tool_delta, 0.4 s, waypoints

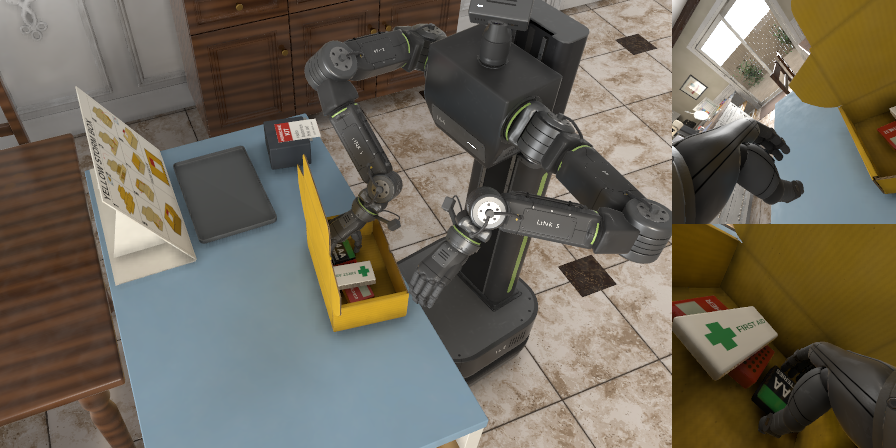R 3 1209 996, -6 100 -2, -92 -7 -37, 61, tips 12 3 105, 18 77 106, 3 76 105, -11 76 102, -23 77 91. L 164 1034 758, -9 99 -6, 78 10 61, 36, tips 12 -15 105, 18 -64 105, 3 -63 105, -10 -64 102, -23 -66 92. Base. Camera 2046, -1 74 67, 100 1 0

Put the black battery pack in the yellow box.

R500501456500500500503t500497500i500500500m500501500r500501500l500501500 L500500500500500500501t500500500i500500500m500501500r500500500l501500500 B500500500
